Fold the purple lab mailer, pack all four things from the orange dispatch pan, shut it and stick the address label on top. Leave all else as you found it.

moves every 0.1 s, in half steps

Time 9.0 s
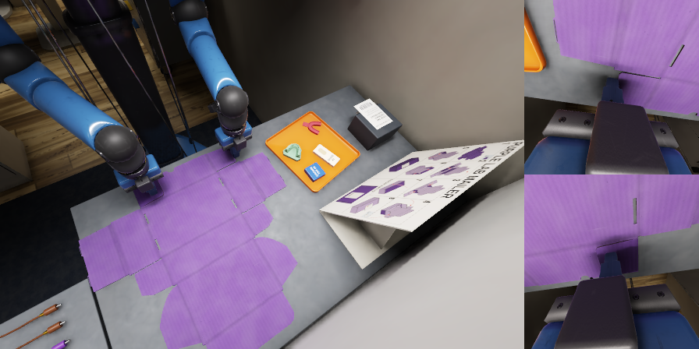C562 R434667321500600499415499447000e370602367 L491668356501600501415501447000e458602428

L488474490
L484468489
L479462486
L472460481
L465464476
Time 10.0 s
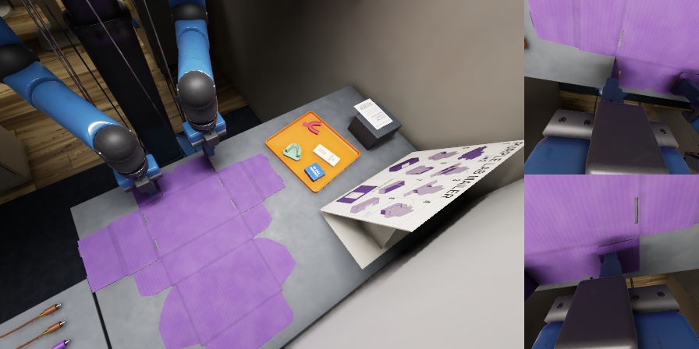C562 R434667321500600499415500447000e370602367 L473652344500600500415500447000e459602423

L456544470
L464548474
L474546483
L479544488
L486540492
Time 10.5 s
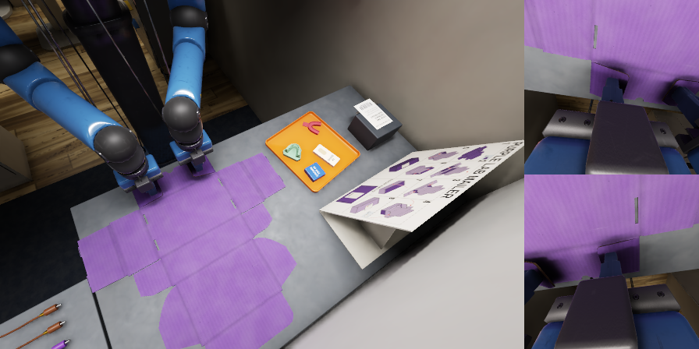C562 R434667321500600500415500447000e370602367 L465664339500600500415500447000e459602419

L493536495
L500522498
hold
hold
R502458500 L502460498
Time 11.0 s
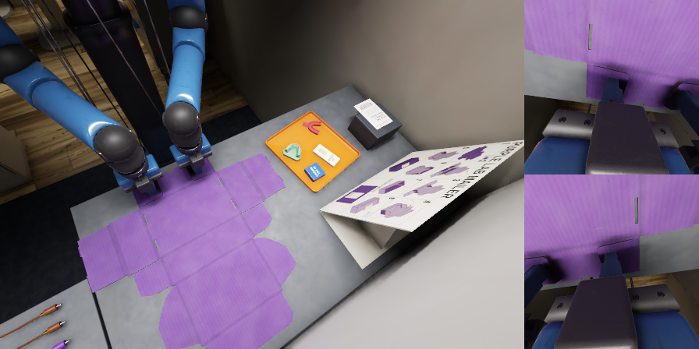C562 R434666321500600500415500447000e370602367 L464666339500600500415500447000e459602418

R502412491 L507416495
R510420455 L534420475
R515454418 L563450455
R516482391 L582480441
R512502382 L591502436
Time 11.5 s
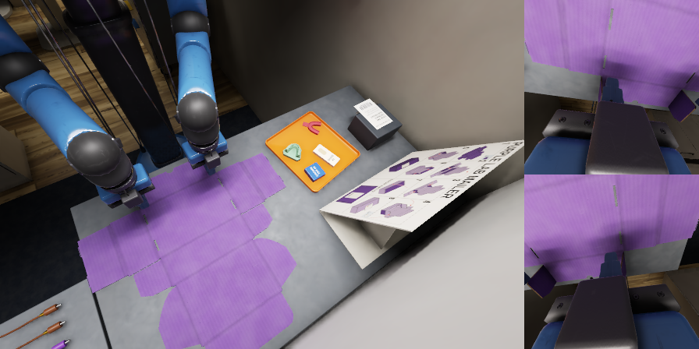C562 R437651302500600500415500447000e378601358 L479651329499600500415499447000e462601408

R503512379 L596512437
R493516381 L597514443
R490518384 L598516447
R488516386 L596518447
R488516384 L596518447
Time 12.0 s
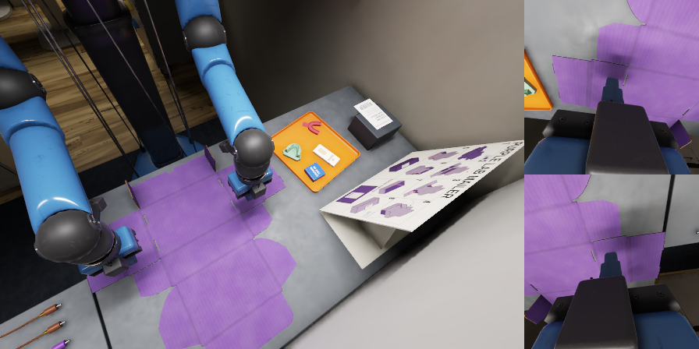C562 R435655269500600501415500447000e389593337 L506655313499600500415499447000e474593388

R491518392 L590516450
R495512432 L557512469
hold
L500500502
hold
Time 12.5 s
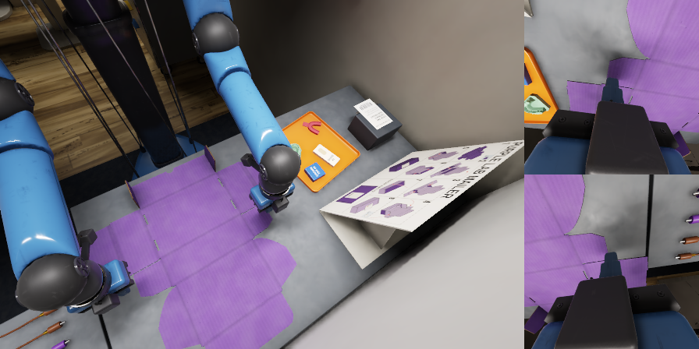C562 R434657257500600500415500447000e393586325 L516657307499600500415500447000e481586378

hold
hold
R501508496 L499508496
L499508496
L500504498
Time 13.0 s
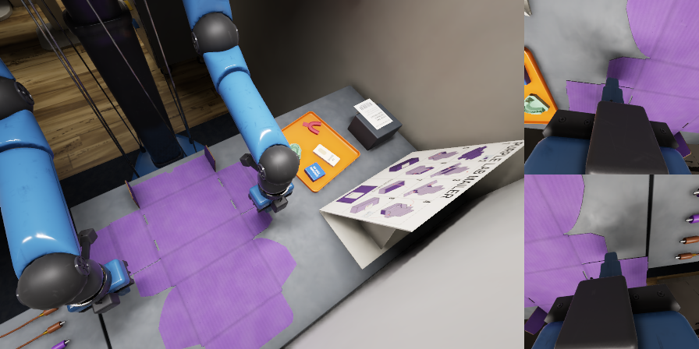C562 R434658257500600500415500447000e393586325 L516658307500600500415500447000e481586378

hold
hold
R500502502
R498522500 L498520498
R493554497 L493552497
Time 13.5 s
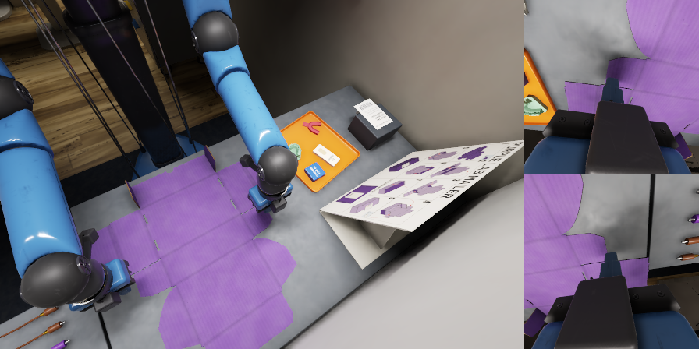C562 R434661257500600500415500447000e394586324 L515661307500600500415500447000e481586378

R493564495 L493560497
R497550496 L498542498
R505530503 L500526500
R514510510 L500520502
R517498513 L500514500
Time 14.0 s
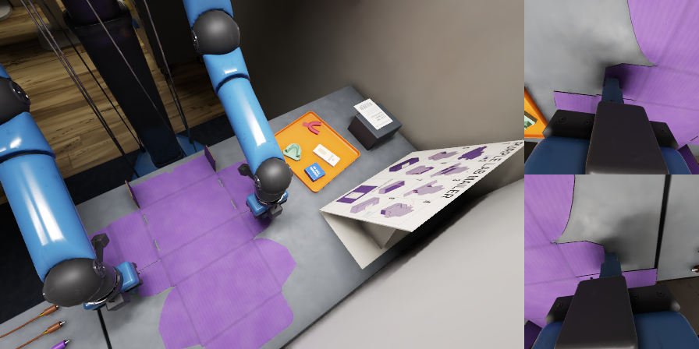C562 R434669258500600500415500447000e396583321 L514669306500600500415500448000e483583374

R509490506
R511480504
R515474505 L498514500
R520468508
R525464514502500498500
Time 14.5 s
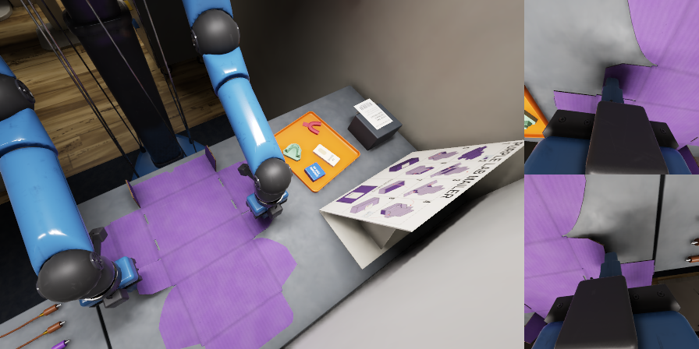C562 R436661259499600499415499448000e395585324 L515669306500600500415500447000e483583374

R534462520
R541466525
R548474527
R555484532
R559498533
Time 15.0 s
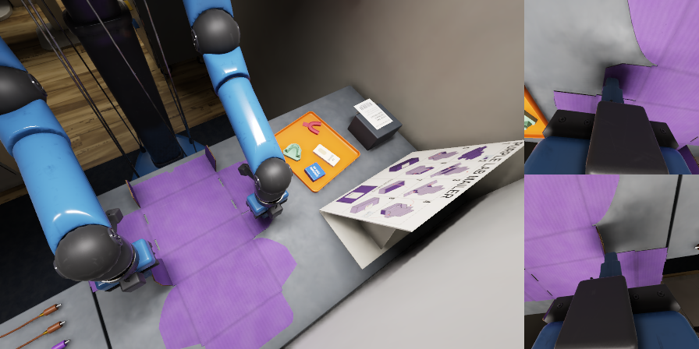C562 R448651266500600500415500448000e398586328 L515669306500600500415500447000e483583374

R559514533
R553532531
R543548524
R534552518 L500506502
R525546514 L503492506
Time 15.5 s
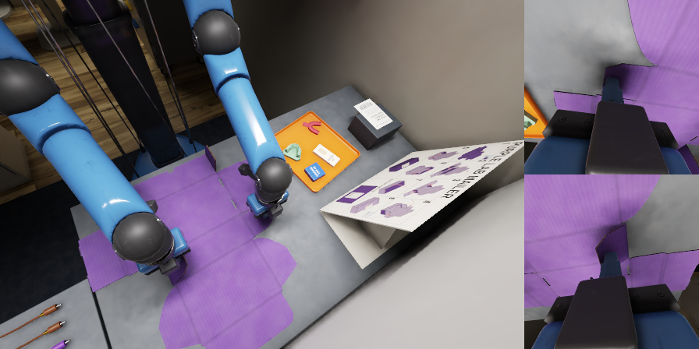C562 R460661273500600500415500447000e405583329 L515669307500600500415500447000e483584375

R518542511 L516486511
R510538508 L532488520
R505528505 L531504523
L516522511
L500524498
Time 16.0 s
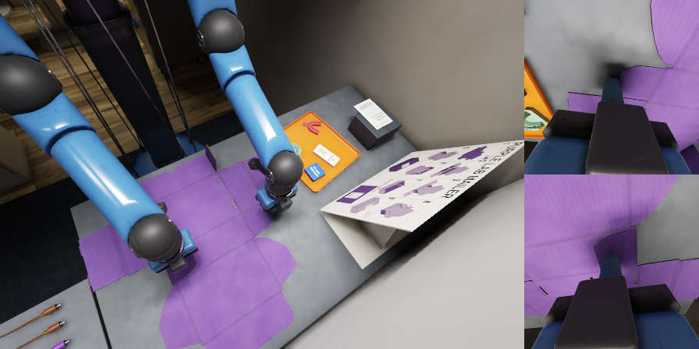C562 R462667275500600500415500448000e409580327 L520669310499600500415499448000e485584377

L486514490
L484500489
L486490492500500500500
L490478492
L488472492
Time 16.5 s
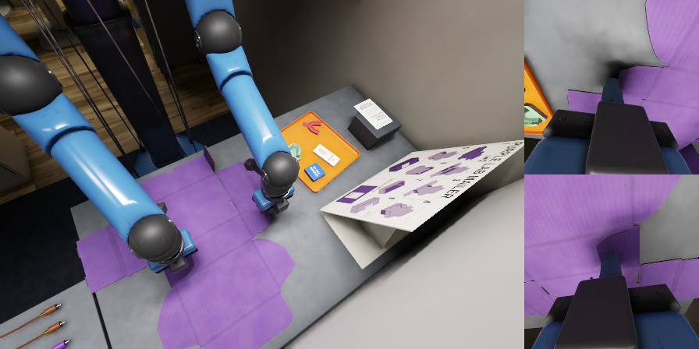C562 R462667274500600500415500448000e409580327 L518666309501600500415501447000e483585377

L484468489
L477464484
R502508502 L470462479
L461466475
L454474470
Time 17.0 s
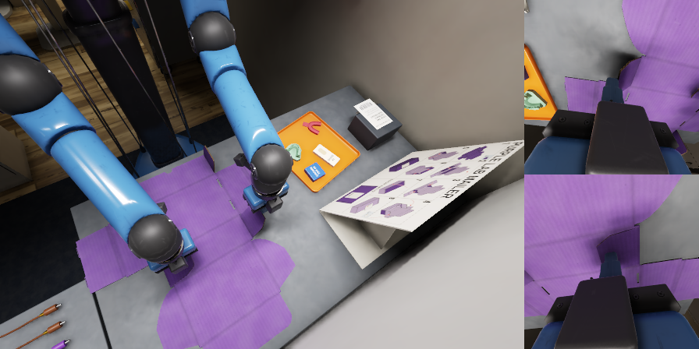C562 R462667274500600499415500448000e409580327 L511654305501600500415501447000e480586377

L447482465
L442496462
L442514462
L449532467
L460550473
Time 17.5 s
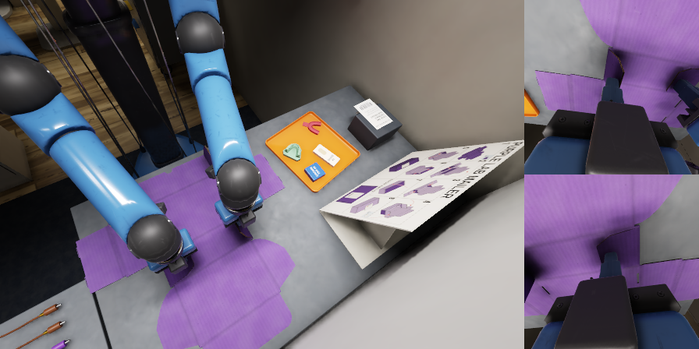C562 R462667274500600500415500448000e409580327 L496656296500600500415500447000e475584372

L469548475
L477546484
L484542489
L491540494
L495530495
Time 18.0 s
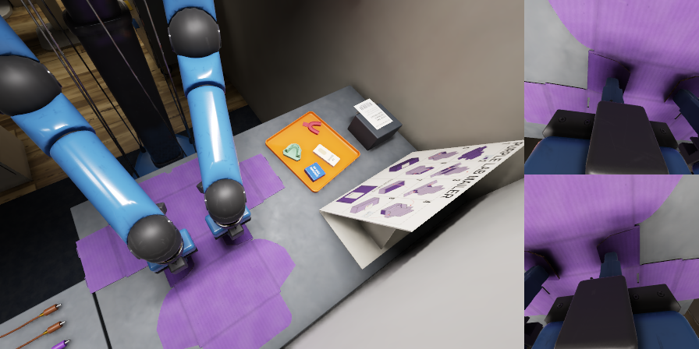C562 R462667274500600500415500448000e409580327 L491667293500600500415500447000e474578364

L500516498
hold
hold
R502476502 L502472498
R502444502 L502432498
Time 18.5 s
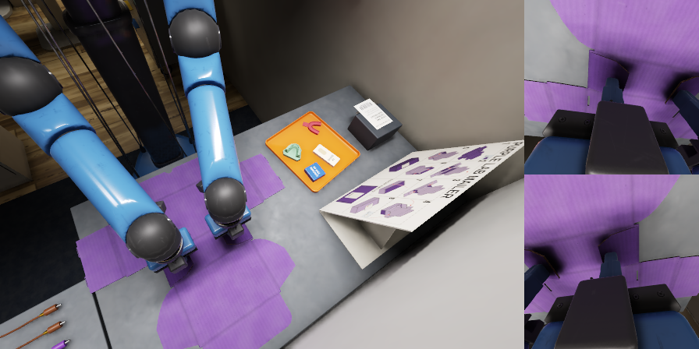C562 R462663274500600500415500447000e408581328 L492662292500600500415500447000e473579365

R494428509 L493420503498510500540
R476430533 L477432517496530503540
R460446555 L463454528496548503540
R448470569 L457482531496558503540
R441488576 L455502531494560503540
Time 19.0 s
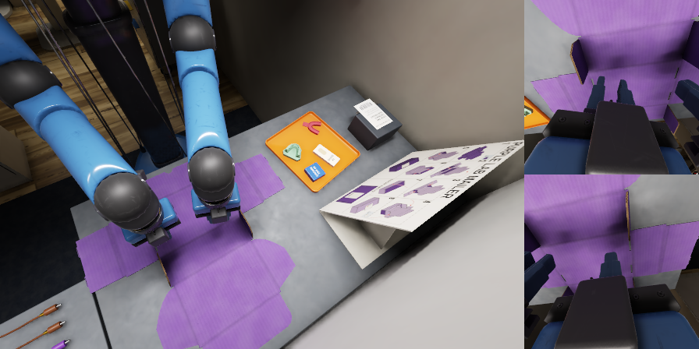C562 R453649287501600500415500447000e397592340 L484649298497600497402497483033e469588377

R440496579 L455510531494562503540
R442496580 L457514529494562503540
R442494580 L456516525493560505529
R440494579 L450518518489558506500
R435496578 L444522507487558507500
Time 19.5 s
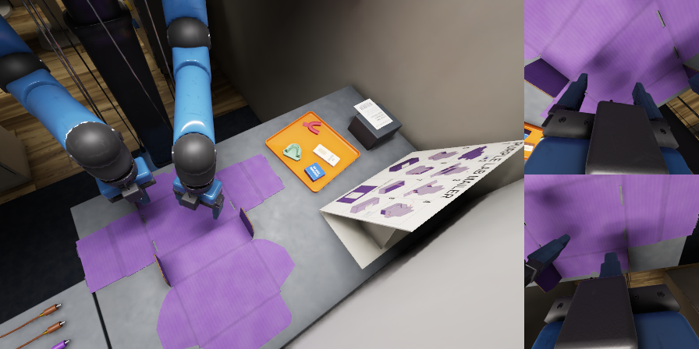C562 R437647309501600499415500447000e378601359 L470653304490599492409494540084e465594387

R433500576 L440530497483558507500
R430504570 L437536488480556510500
R427506565 L433538480478556512500
R425510563 L432536476478556512500
R440510548 L446530482481544510500
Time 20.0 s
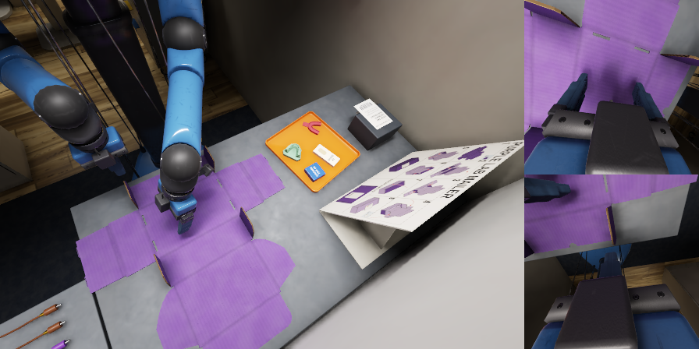C562 R417647327500600500415500447000e358602376 L452662300473595483443499582084e462595389

R470506524 L474516493
R493504505 L496504499496504503500
hold
hold
hold
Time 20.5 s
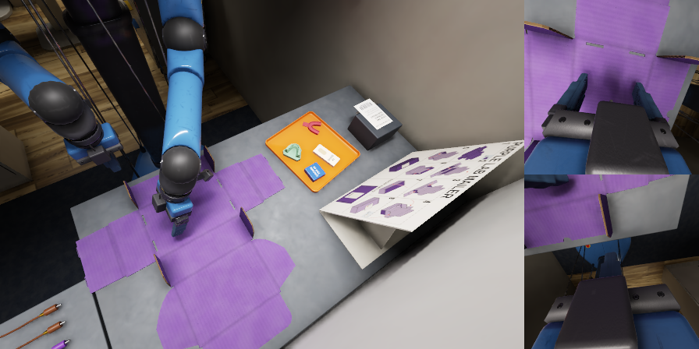C562 R415648329500600500415500447000e354601380 L451663299471594482447500585084e462595389

hold
hold
hold
hold
R500502500
hold
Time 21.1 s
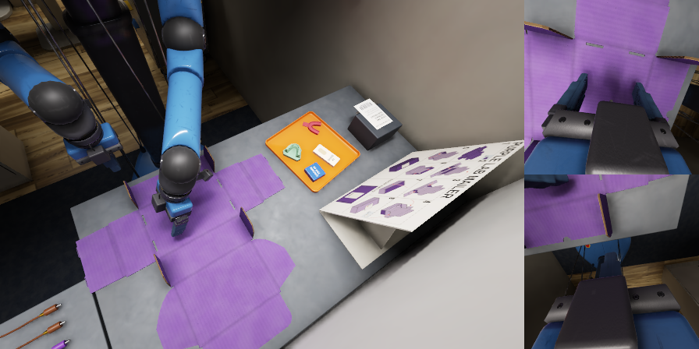C562 R415648329500600500415500447000e354601380 L451663299471594482447500585084e462595389

R500504500
R500530498 L496512499502502500500
R499558494500502500500 L493526497
R497564494 L495528497
R499552496 L498522500
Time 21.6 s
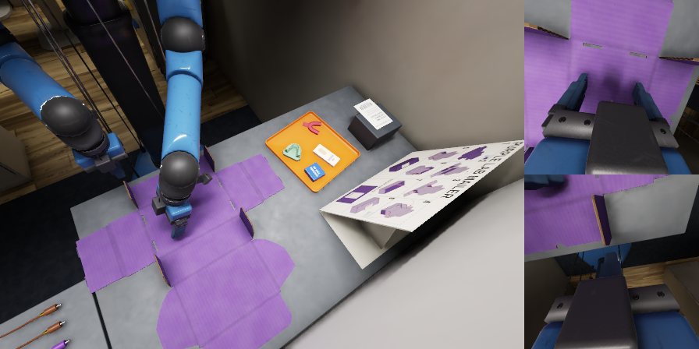C562 R415657328500600500414500448000e354601380 L450667299471594483448499585084e461594387

R503526495 L500518500
R508498488 L500522502
R512478479 L500524502
R515468473
R520466466
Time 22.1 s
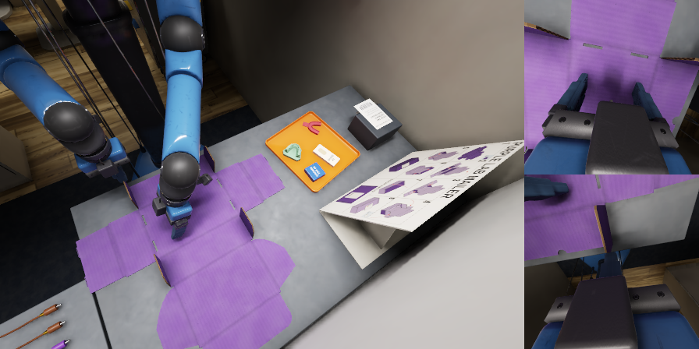C562 R417656325500600500414500448000e357601377 L450668299471594482448500585083e462593386

R527468458
R531474451
R534484443
R535498438
R533510441
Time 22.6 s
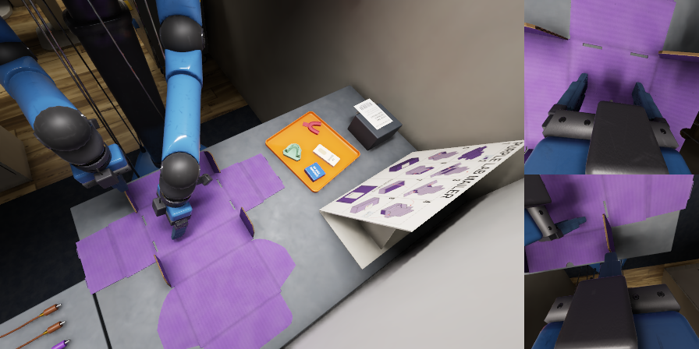C562 R424647313501600500415500448000e368602368 L450668299471594482448500585083e462593385

R530524445500500502500
R529534448
R522538457
R518536464
R518514464
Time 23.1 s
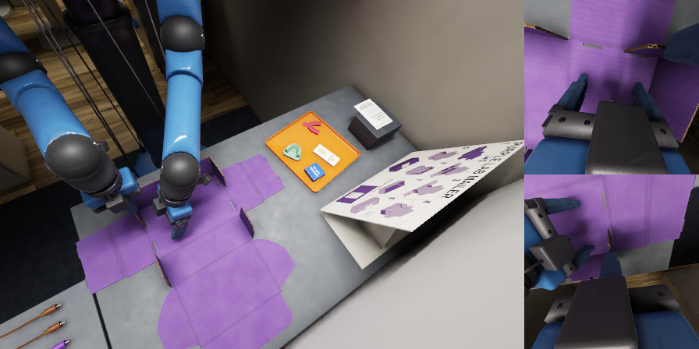C562 R432649300500600499415500448000e377601358 L450668299471594482448500585083e462593386

R522486457500500500500
R540476433493500495500
R552486413491500494500
R559496403488500492500
R561500403486500492500
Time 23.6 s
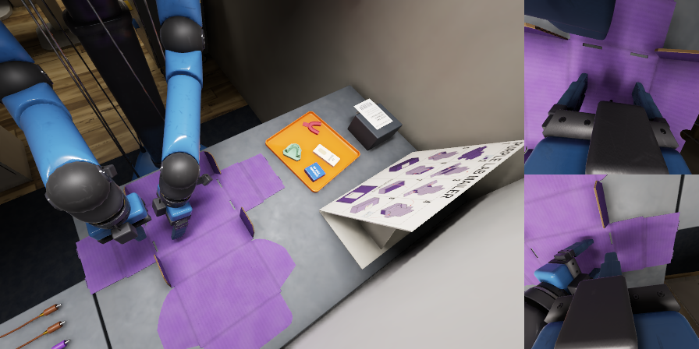C562 R443645282504600493415500448000e388596345 L450668299471594482448500585083e462594386

R559502403486500492500
R558502401486500490500
R557510404486500490500
R552516413486500492500
R532512445491500496500
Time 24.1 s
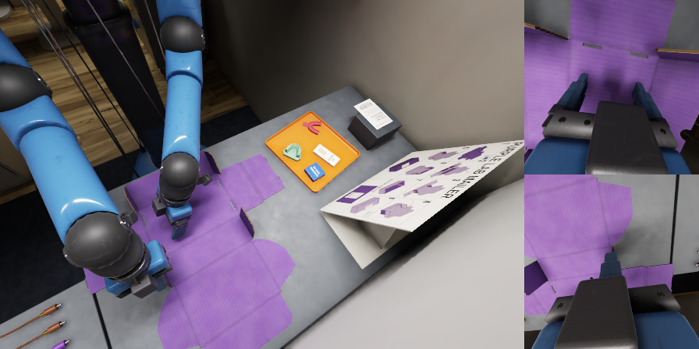C562 R458646256511598481415500448000e401585328 L450668299471594482448500585083e462594386

R512506479
hold
hold
hold
hold
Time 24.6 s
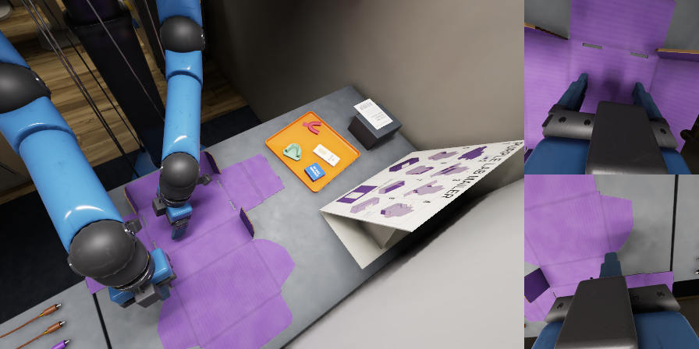C562 R460647254512597479415500448000e402584327 L450668299471594482448500585083e462594386

R503508495
R503510493
hold
hold
hold
R502536498500500498500
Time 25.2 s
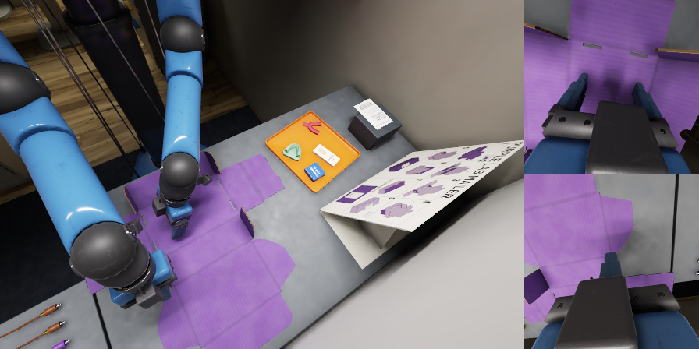C562 R460647254512597479415500448000e402583326 L450668299471594482448500585083e462594386

R502564500
R500566500
R500550498
R497526505
R494500509
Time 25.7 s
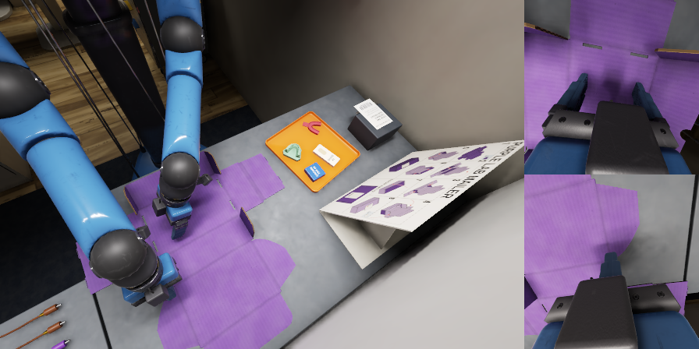C562 R460660255513597479415500448000e403583326 L450668299471594482448500585083e462594386

R489482516
R486470521
R481468528
R478470535
R472482544
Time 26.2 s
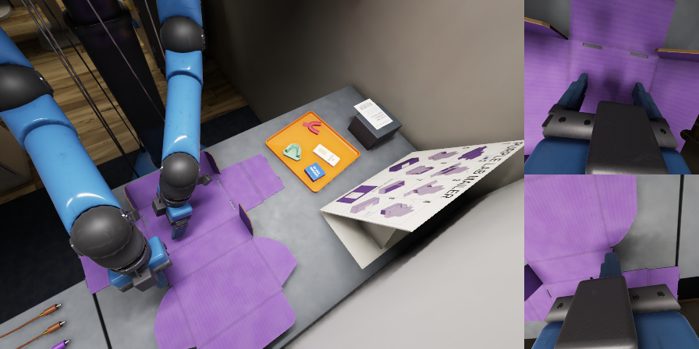C562 R456651260514596478415500448000e396590334 L450668299471594482448500585083e462594386

R465496552
R464508554
R464518554
R463530552
R466540547
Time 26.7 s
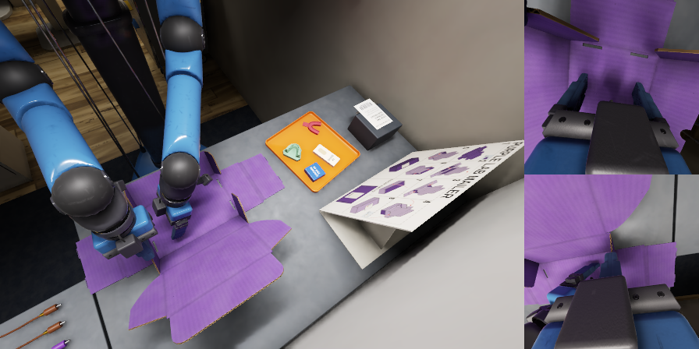C562 R447646275514596477415500448000e386597347 L450668299471594482448500585083e462593386

R473546538
R481546526
R492538510
hold
hold
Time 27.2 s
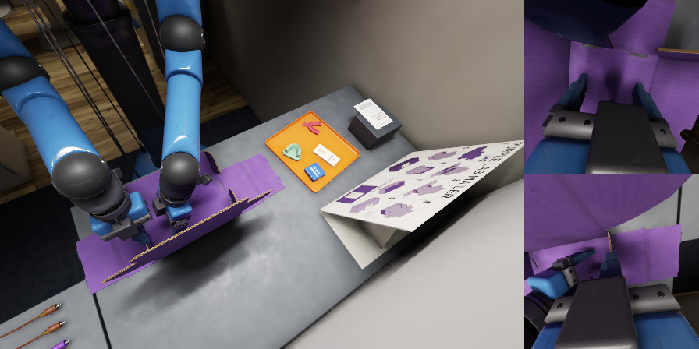C562 R443649282513597478414500448000e381600353 L450668299471594482448500585083e462593385

hold
R498528498
R495530505
R493534507
R493534505
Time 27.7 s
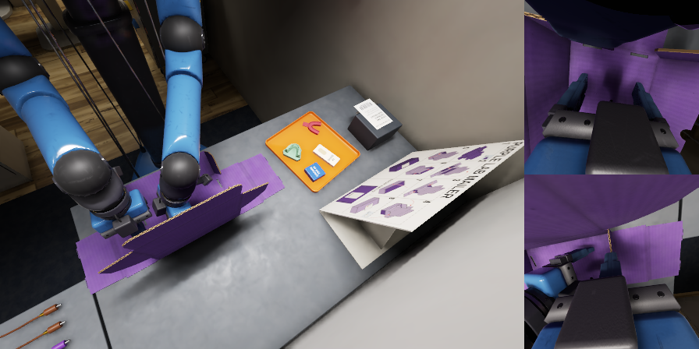C562 R442650284514597478415500448000e380600355 L450668299471594482448500585083e462593385

R496532501
hold
hold
hold
R502520489
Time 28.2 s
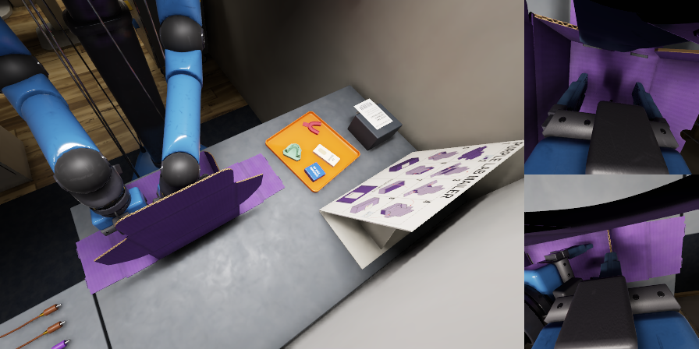C562 R441652286513597479415500448000e379600356 L450668299471594482448500585083e462593385

L499520504
R502518491 L500500502
L505472505502500500491
L528440521500500498500
L553428551503500493500
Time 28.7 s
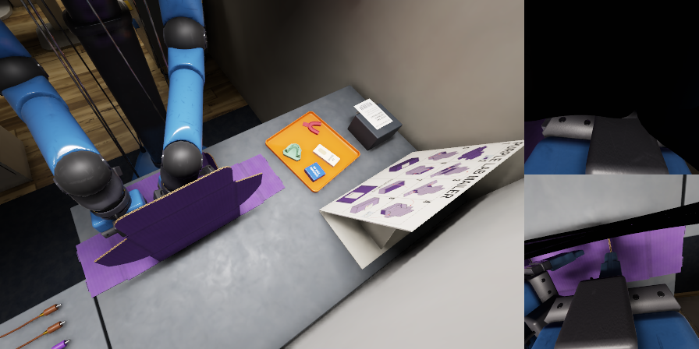C562 R441652285514597479415501448000e379601356 L454658303472594483448500585077e462596390

L560438580511500484500
L558454599519500472500
L557464607522500467500
L561470604522500467500
L567486583516500477500
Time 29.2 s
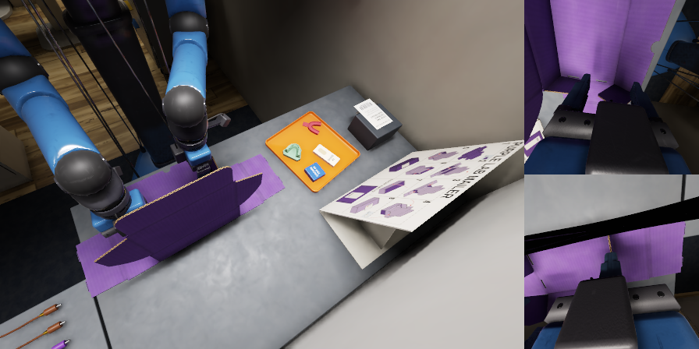C562 R441652285514597478415500448000e379600356 L470646330497600497448501585074e461601407

L570502556508500490500
L548520527506500497500
L521528502
L511518484
L517504470
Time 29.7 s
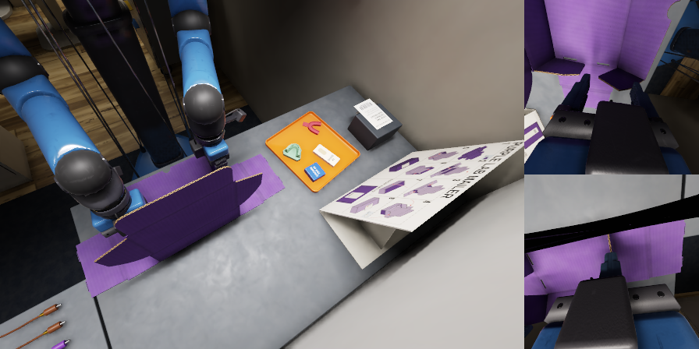C562 R441652285514597478415500448000e379600356 L479648333499600501448499585075e462601410

L525508459
L529512452
L529522452
L528530456
L522534467
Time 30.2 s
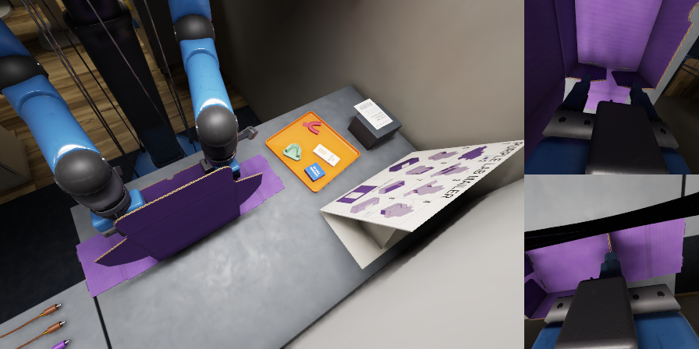C562 R441652285514597478415500448000e379600356 L487649321499600501448499585074e466598398

L514532479
L505526493
hold
L500520500
hold
R498512498
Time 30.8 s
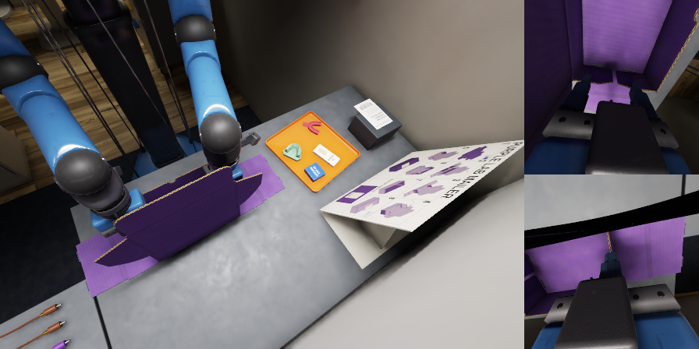C562 R441652285514597478415500448000e379600356 L488651319500600501448499585072e467597395

R493486495505500503500
R480462492507500503500
R451466477509500504500
R418492467514498510500
R407512459514498511500
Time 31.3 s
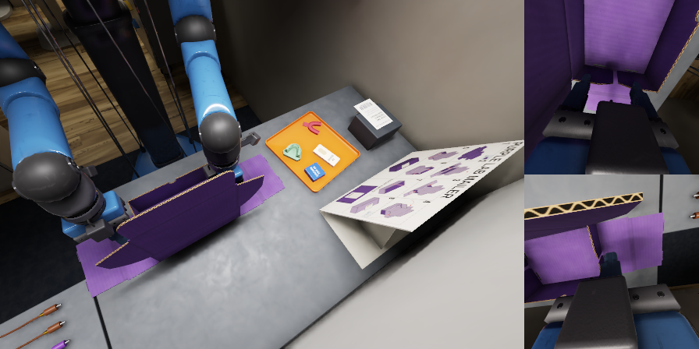C562 R430645281510598485415501447000e378600353 L488651319500600500448501585074e467597395

R408524457514500510500
R414534453514500508500
R417540449512498508500
R418544446510498508500
R425544451510500508500
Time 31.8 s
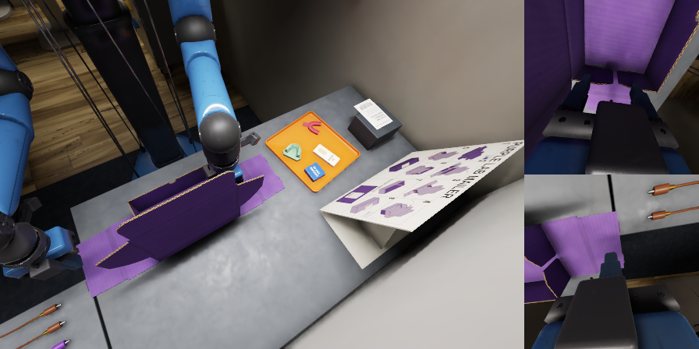C562 R405654268503600498416501446000e376598344 L488651319501600500448501585074e467597395

R456528470
R488510488
hold
hold
hold
